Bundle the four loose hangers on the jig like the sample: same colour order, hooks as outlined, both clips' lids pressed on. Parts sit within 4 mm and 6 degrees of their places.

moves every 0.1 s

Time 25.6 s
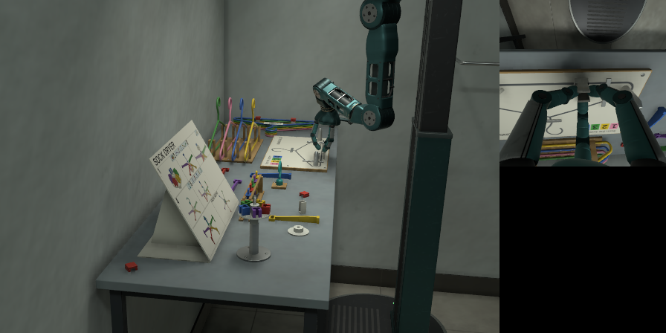C518 R569655806487599496438488422014t500485652i514508652m488507652e607610745

R500506500
R500506500
hold
hold
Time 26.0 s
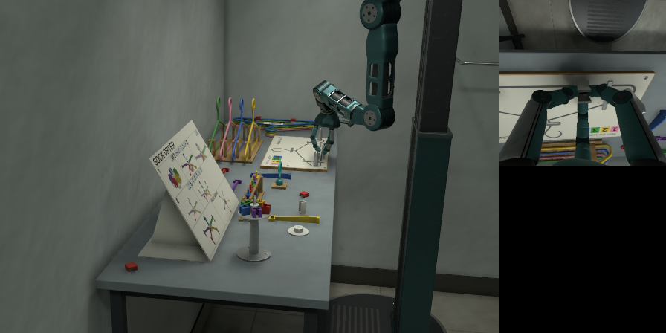C518 R569657806487599495439488421014t500485652i514508652m488507652e607610745

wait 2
Ri499500500
Rt500499500i501501500m499501500
Rt500498500i502501500m498501500
Rt500497500i503502500m497502500
Rt500496500i503502500m497502500
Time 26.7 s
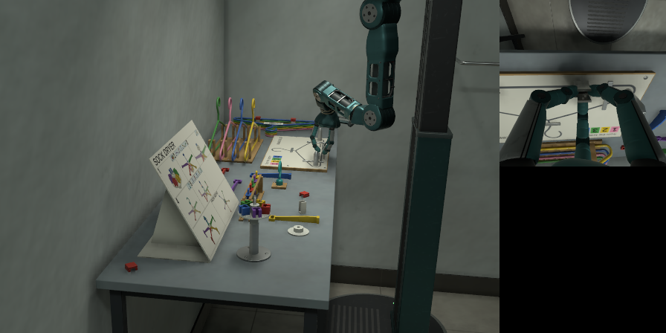C518 R569657806487599495439488421018t500483652i516509652m487508652e607610745

Rt500493500i506503500m492504500
Rt500494500
hold
hold
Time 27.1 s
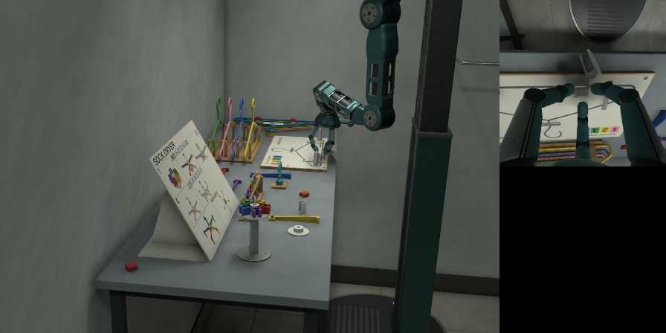C518 R569657806487599495439488421031t500476652i521512652m480512652e607610745

Rt500499500
hold
hold
hold
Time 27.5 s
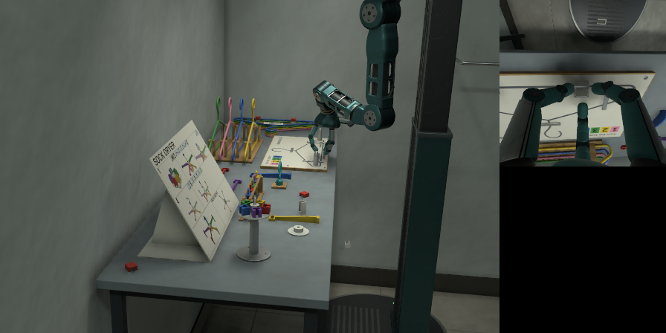C518 R569657806487599495439488421033t500475652i522513652m479512652e607610745

hold
hold
hold
hold
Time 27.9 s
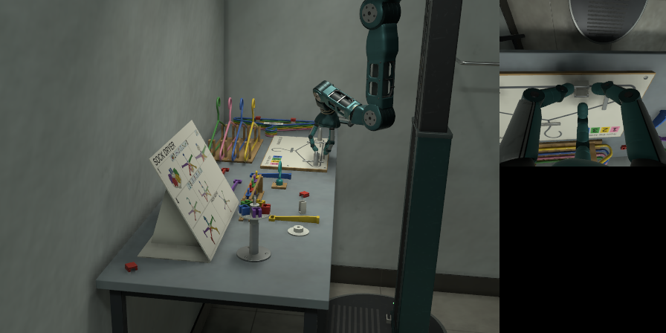C518 R569657806487599495439488421033t500475652i522513652m479512652e607610745

hold
R501494501
R501487500t500497500i503501500m497502500
R499483497t500496500i503502500m496502500
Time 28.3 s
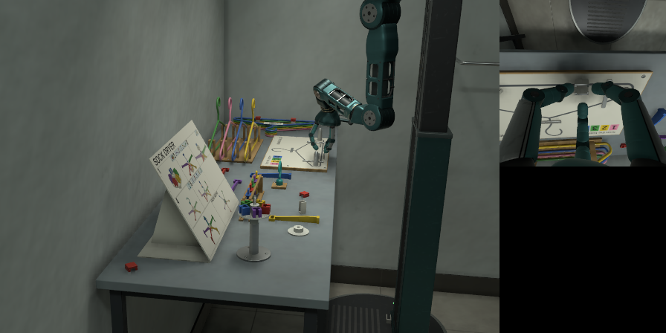C518 R570656806487599495439488421033t500475652i522513652m479512652e607610745

R495482492501498500500
R487483484501496500500
R478485474502493500500
R471485465504490502500
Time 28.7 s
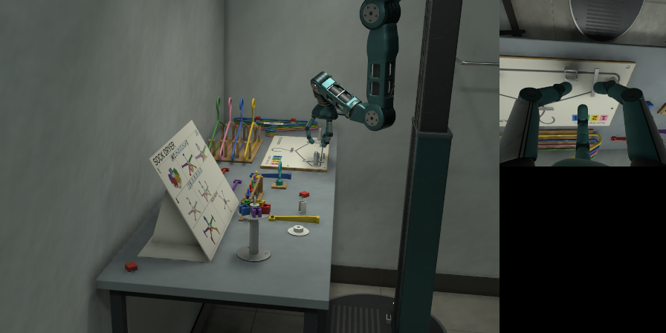C518 R564647799487599497444490418041t500471652i525514653m475514652e609610745

R467485457505486504500
R467485452505483506500
R468485450505482508500
R471486449504480510500
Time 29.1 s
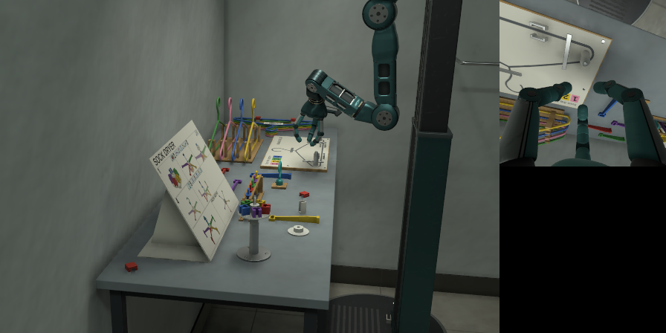C518 R550641779480598502465495406041t500471652i525514653m475514652e614609747

R473486448504478511500
R476486446503477511500
R478488444502477510500
R481490443501477509500
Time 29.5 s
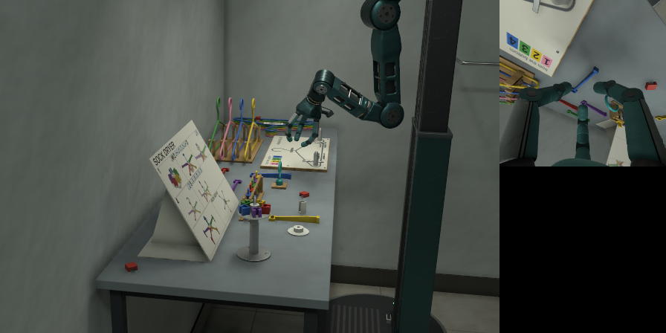C518 R539635756465594499498498400041t500471652i525514653m475514652e617609753

R483493442501477508500
R486497441501477505500
R489502440502477502500
R492506439503477499500
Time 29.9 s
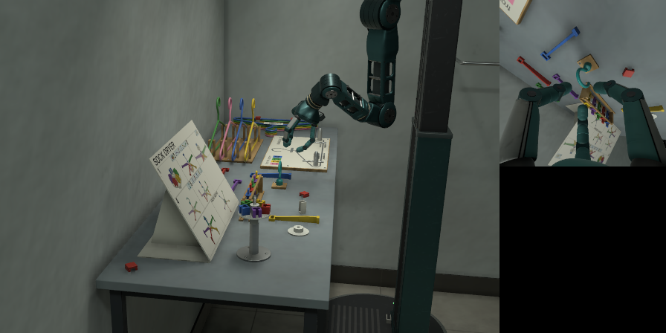C518 R534633734460591490528502404041t500471652i525514653m475514652e610610755

R495510439505477496500
R497513439507476493500
R500515439508475491500
R503515441510474489500
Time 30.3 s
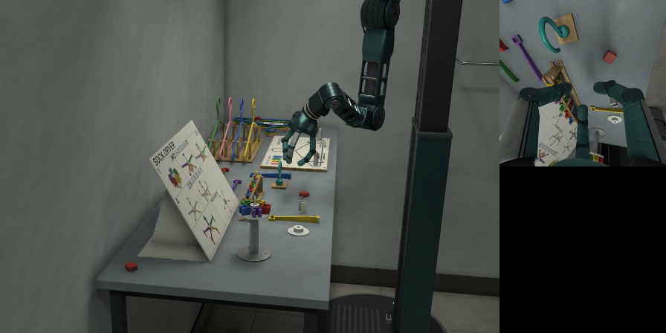C518 R532638704473596487563507423041t500471652i525514653m475514652e598610744

R505515442511472488500
R505514446510471489500
R506513452509472490500
R506512461506476492500
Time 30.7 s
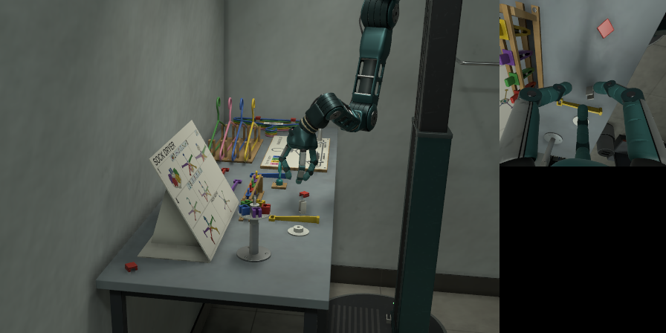C518 R535644683492600495588505453041t500471652i525514653m475514652e589606728

R505512471504481494500
R503510482502487497500
R501508491500493498500
R500504496500497499500
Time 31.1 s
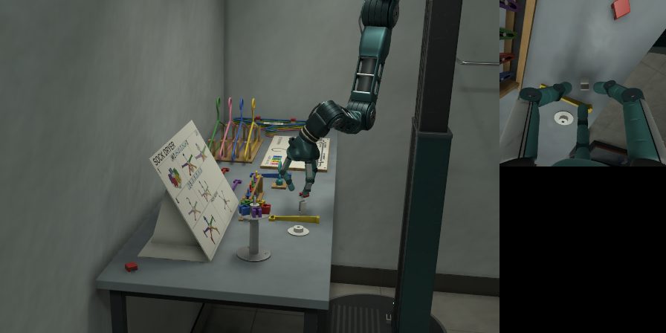C518 R537649671500600501597500477041t500471652i525514653m475514652e587604723

R500501499
hold
hold
hold
R501506501t500501500i498499500m501499500
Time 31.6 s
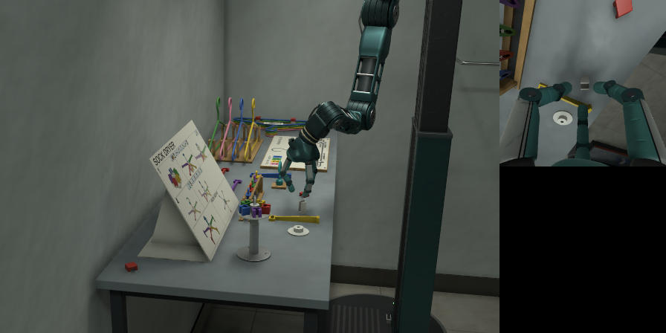C518 R537650671500600501598500478041t500471652i525514653m475514652e587604723

R503512502499501500500t500504499i494496498m505497498
R503517502t500501500i499499500m501500500
R502519501t500504499i495497498m505497499
R501518501t500500501i502501501m499500501
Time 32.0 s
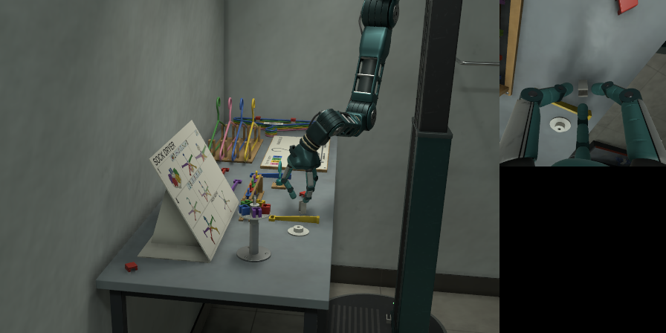C518 R538656672500600500597500477035t500474652i521512652m478513652e588605724

R500514500t500502500i498499500m502499500
R500508500499500501500t500499501i502501501m498501501
hold
R500500500
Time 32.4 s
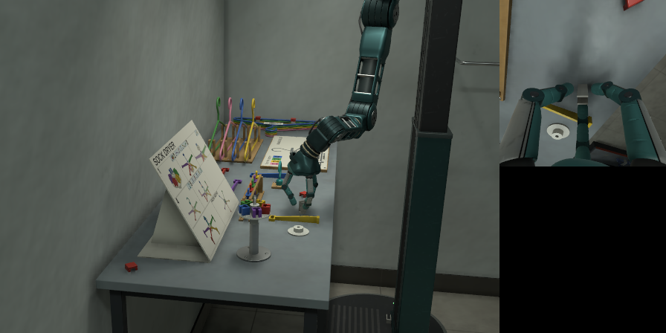C518 R538660672500600499597500477034t500474652i521512652m478513652e589605725

Rt500503500i498499500m502499500
Rt500505500i496498500m504498500
Rt500505500
Rt500505500i496498500m504498500
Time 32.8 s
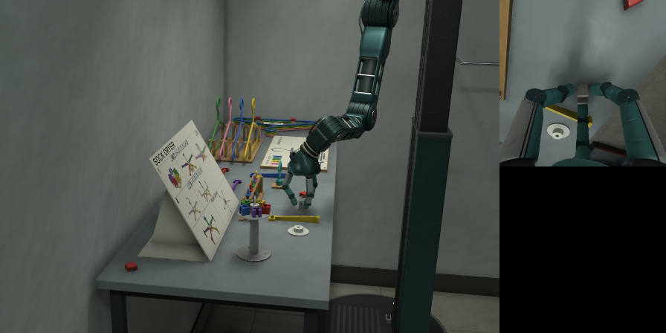C518 R538660672500600499597500477028t500478653i519511652m480511652e589605725

Rt500505500i496498500m504498500
Ri496498500m504498500
Rt500502499i497498499m503498499
Rt500505498i493496497m507496497
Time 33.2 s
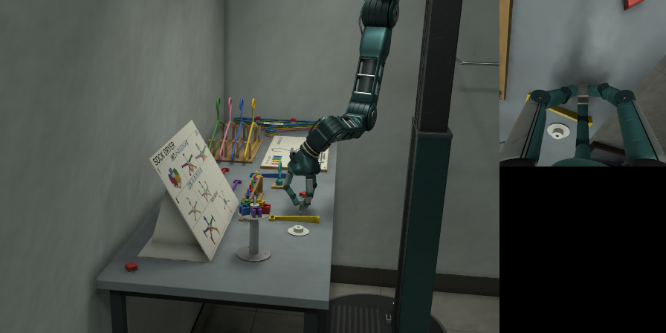C518 R538660672500600499597500477020t500482653i516509653m483510653e589605725

Rt500508496i490494495m510494495
Rt500508496i490494495m510494495
hold
hold
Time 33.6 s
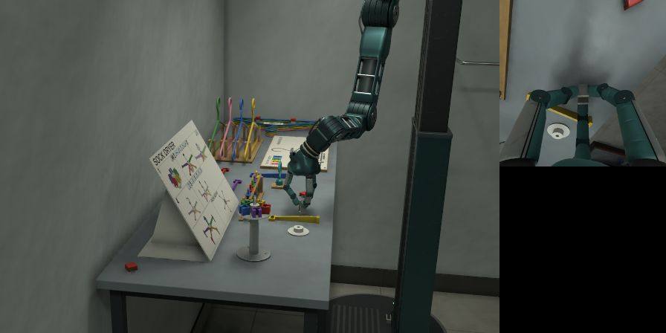C518 R538660672500600499597500477018t500484652i515509652m485509652e589605725

R500493500
R500485501500501500500
R499477504500502501500
R498471509499504502500
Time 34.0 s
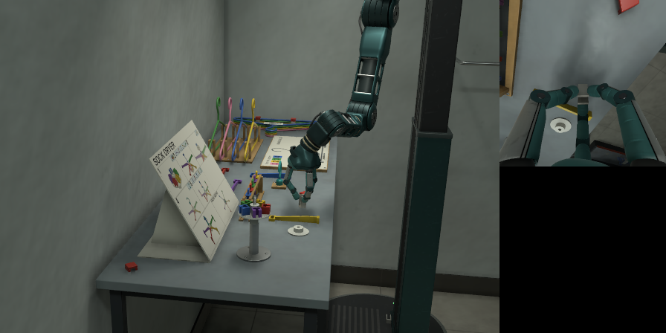C518 R538654672499600499597501476018t500484652i515509652m485509652e589605725

R496471519497509503500
R494474530495514505500
R493475542493519507500
R492475552492523509500
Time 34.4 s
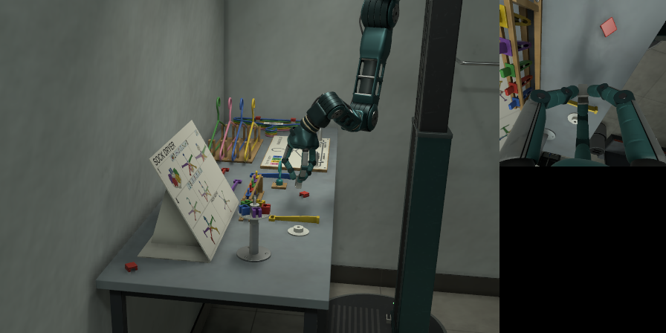C518 R535642684490599492590505457018t500484652i515509652m485509652e592608733

R493477558492526509500
R495479561492527509500
R496482561492527509500
R498485562493526508500
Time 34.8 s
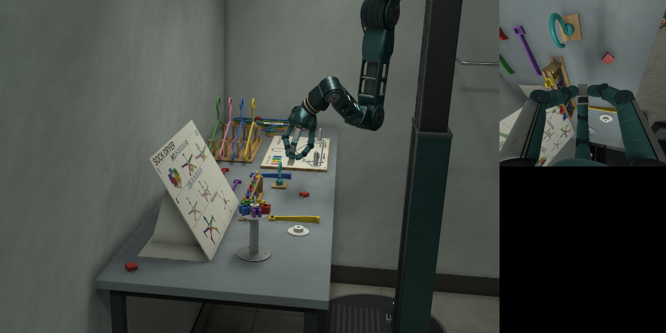C518 R533633710473595486565508424018t500484652i515509652m485509652e600610747

R500488562495526507500
R501491563496526506500
R503495563497526505500t500507497i490493494
R506498563498526503500
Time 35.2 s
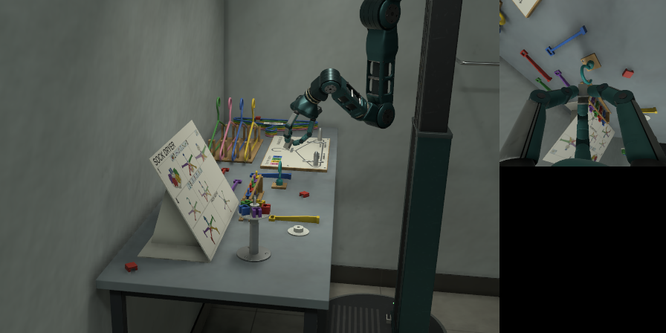C518 R533628734461592491535506407018t500484652i515509652m485509652e611610754

R509500562500526501500i491493494
R511503563501526500500i491494495
R514506562501525498500
R518507560501525497500
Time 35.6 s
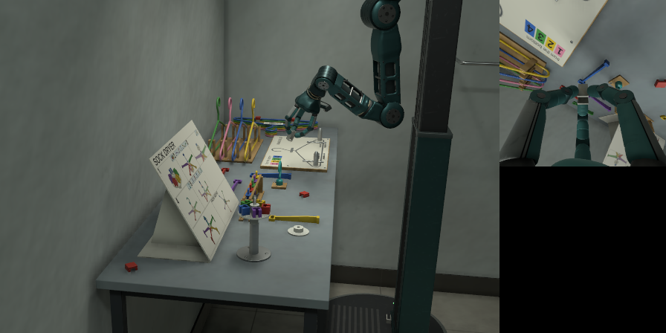C518 R538629765459591507493504400018t500483652i515509651m485509652e618609752

R521509559501524496500i491493495
R523511558501523494500i491493495
R525512558500522493500i491493495
R525513557499520492500i491493495
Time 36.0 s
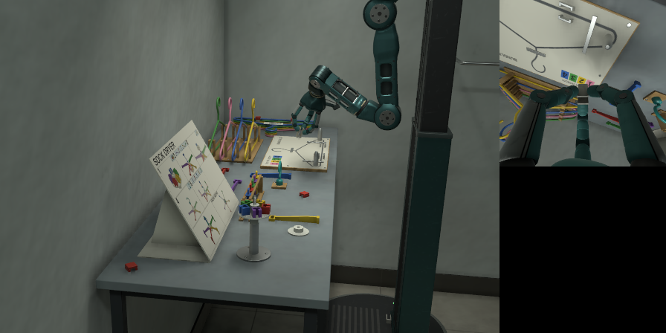C518 R549633791471594519460506409017t500483652i515509651m485509652e615609746

R526514557498517491500i491493495
R527515557497515491500i491493495
R527516557495513491500i491493495
R527516558494510491500i492493495
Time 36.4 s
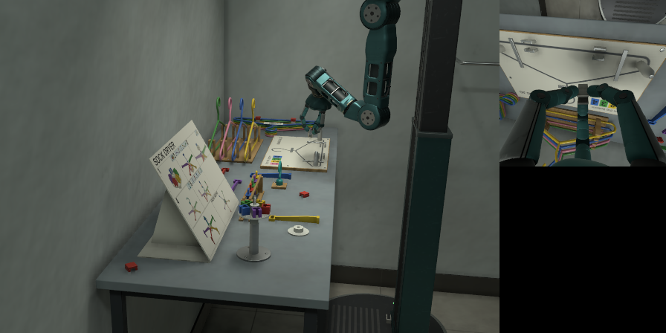C518 R561639815487598517440506420017t500483652i515509651m485509652e603610750

R527515559493507492500i492493495m508494495
R527514558492504493500i492493495m508494495
R523514552492501494500i491493495
R518513544493499496500i491493495m508495496
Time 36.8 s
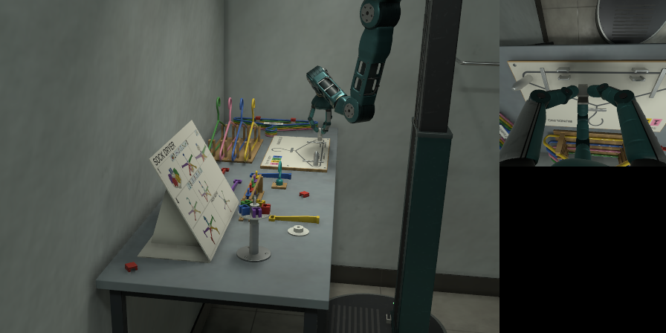C518 R572646839498600506436503424017t500483652i515509651m485508651e594608767

R512511531496498498500i491493495m508495496
R507508518498499499500i491492495m508495496
R503504508499499499500i491492495m508495496
Ri491492495m508495496
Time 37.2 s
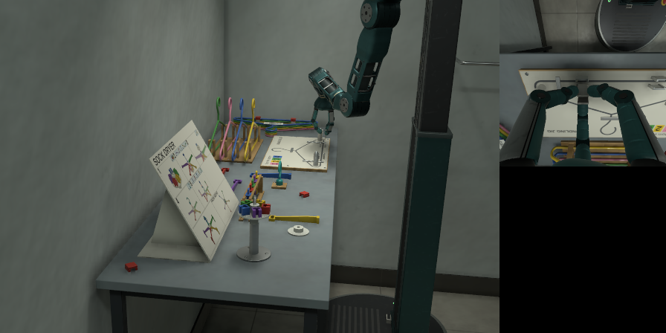C518 R576649848499600500437500422017t500483652i515509651m485508651e592606775

Ri492492495m508495496
Ri492492495m508495496
Ri492492495m508495496
Ri492492495m507495496
Ri492492495m507495496
Ri492492495m507495496
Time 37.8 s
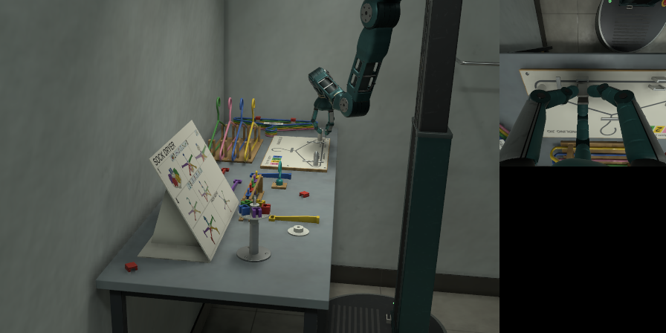C518 R576649848500600501437500422018t500483652i515509651m485509651e592606775

R499501500i492492495m508495496
R498505501500501498500i492492495m508494496
R497508501500501497500i492492495m508495496
R497510501500501497500i492492495m507495496
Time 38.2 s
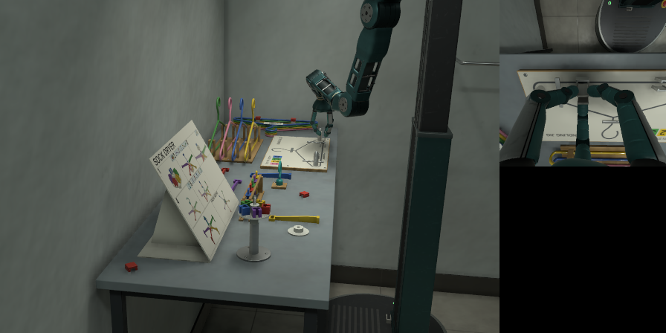C518 R575652848503600501436502423018t500483652i515509651m485509651e591605775

R498510501i492492495m507495496
R499509501i492492495m507495496
R500507500i492492495m507495496
R500505500500500500500i492491495m506495497
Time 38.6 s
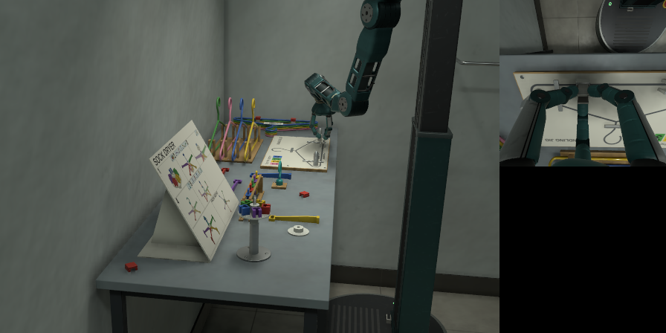C518 R575655848504600501436503423017t500483652i515509651m486508650e591605776

R499504500i491491495m505496498
Rt500505498i494493497m502498500
Ri494493497
Ri494493497m502498499
